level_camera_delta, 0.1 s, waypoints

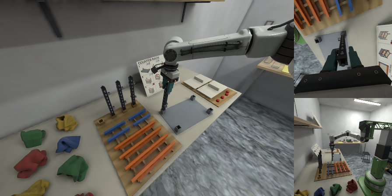R 117 362 471, 0 100 0, -48 0 88, 35. Base. Head -37 43. Camera 595, 0 68 73, 100 0 0

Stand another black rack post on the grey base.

R500487500500499500500 B500500500 E500499
